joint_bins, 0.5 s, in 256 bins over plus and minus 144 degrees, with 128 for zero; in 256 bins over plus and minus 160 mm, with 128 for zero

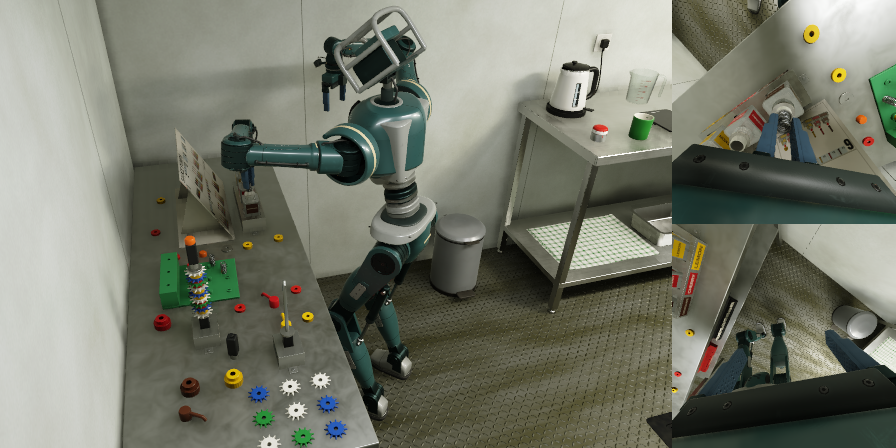R joints 128 59 -102 121 -62 98 -118, 345 -233 353, 0 0 -100, 0 -100 0, 110. L joints 99 41 -106 101 -85 79 57, 462 173 172, 0 0 -100, 5 100 0, 18. Torso joints 427. Base. Camera -648 1525 1157, 41 -72 -56, -87 -49 0

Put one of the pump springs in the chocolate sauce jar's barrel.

128 128 128 128 128 128 128 255 127 128 128 128 127 127 128 22 128 128 128 128
